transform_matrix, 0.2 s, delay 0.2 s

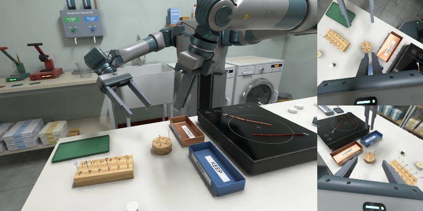R 729 67 141, 0 77 -64, 100 0 0, 91. L 707 223 178, 1 -36 -93, -100 0 -1, 12. Camera 1142 474 382, -73 -56 -38, -59 81 -6
right matrix: 0.000 1.000 -0.001 0.729 0.643 0.001 0.766 0.067 0.766 0.000 -0.643 0.141; gripper: 0.091
left matrix: 0.000 -1.000 0.006 0.707 -0.934 -0.003 -0.358 0.223 0.358 -0.006 -0.934 0.178; gripper: 0.012

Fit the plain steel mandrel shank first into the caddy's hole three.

done
